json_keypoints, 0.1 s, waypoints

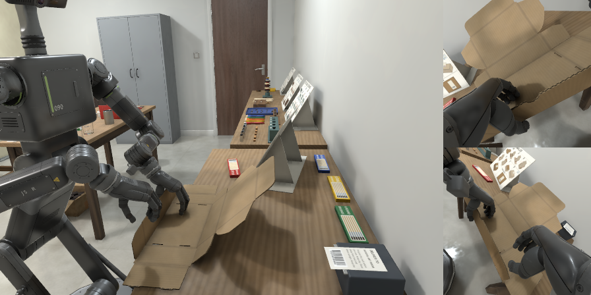R 404 -195 118, -5 12 -99, 77 64 4, 29, tips 15 25 124, 21 68 125, 4 70 125, -12 71 122, -28 73 109. L 394 7 17, 3 -11 -99, -99 -13 -2, 55, tips 16 -9 124, 21 -81 126, 5 -77 124, -12 -76 122, -28 -79 109. Base. Camera 811 -826 535, -25 92 -31, 97 25 -4
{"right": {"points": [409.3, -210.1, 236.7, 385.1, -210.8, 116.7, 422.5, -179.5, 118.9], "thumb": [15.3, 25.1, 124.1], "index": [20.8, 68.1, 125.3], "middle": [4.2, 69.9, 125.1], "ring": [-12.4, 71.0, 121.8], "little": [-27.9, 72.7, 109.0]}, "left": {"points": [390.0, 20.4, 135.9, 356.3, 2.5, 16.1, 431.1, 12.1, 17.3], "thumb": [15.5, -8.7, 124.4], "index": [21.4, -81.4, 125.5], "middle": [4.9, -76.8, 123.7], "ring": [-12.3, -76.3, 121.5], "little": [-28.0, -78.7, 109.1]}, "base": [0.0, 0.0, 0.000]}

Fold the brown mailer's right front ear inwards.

{"right": {"points": [405.7, -220.5, 189.3, 378.7, -220.0, 69.4, 421.2, -189.3, 71.5], "thumb": [15.3, 22.9, 124.1], "index": [20.8, 70.6, 125.3], "middle": [3.7, 70.3, 125.1], "ring": [-12.4, 71.8, 121.7], "little": [-27.8, 72.5, 109.0]}, "left": {"points": [390.4, 23.0, 127.3, 354.2, 6.1, 7.8, 430.8, 15.8, 8.1], "thumb": [14.6, -8.4, 124.4], "index": [21.3, -81.6, 125.6], "middle": [4.5, -79.6, 125.5], "ring": [-12.4, -76.6, 121.5], "little": [-27.9, -78.5, 109.1]}, "base": [-0.2, 0.0, 0.000]}
